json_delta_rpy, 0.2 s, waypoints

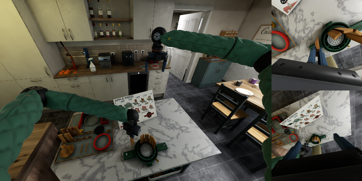R 761 -209 571, 0 0 -100, 0 -100 0, 110. L 524 -23 179, 0 1 -100, -56 -83 -1, 9. Base. Camera 155 -12 823, 82 -9 -56, -10 -99 0

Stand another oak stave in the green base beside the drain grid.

{"right": {"position": {"x": 0.0, "y": -0.2, "z": -0.3}}, "left": {"position": {"x": -10.0, "y": -43.6, "z": -2.4}, "rotation": {"roll": -0.4, "pitch": 0.1, "yaw": 4.5}, "grip": 0.00}}
